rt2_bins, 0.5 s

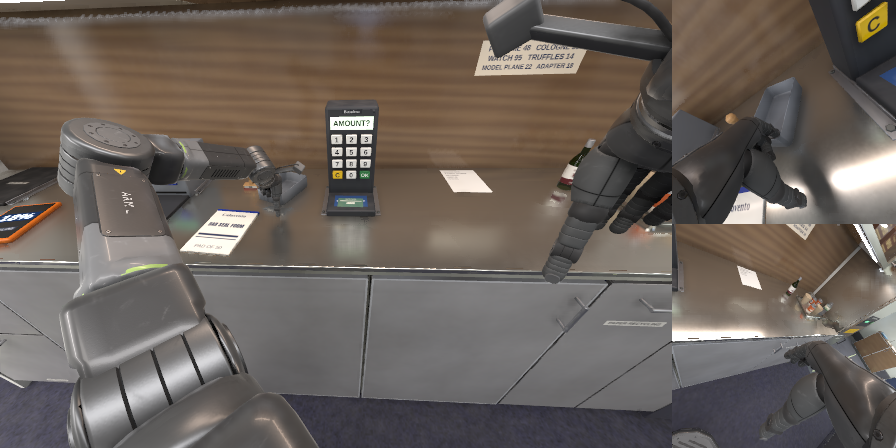R 364 58 307, 0 0 -100, 100 0 0, 96, tips 15 -12 123, 21 106 124, 4 106 125, -13 107 122, -28 104 102. L 394 731 35, 4 6 -100, -58 -81 -7, 61, tips 15 5 124, 15 -99 126, 6 -43 74, -10 -40 66, -21 -39 59. Camera 69 69 471, 53 61 -60, 74 -67 -3

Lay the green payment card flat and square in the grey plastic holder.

0 128 128 128 128 128 128 0 128 128 128 128 128 128 128 128 128 128 128 128 128 128 128 129 124 156 128 128 128 94 128 128 128 128 128 128 128 128 128 128 128 128 128 128 128
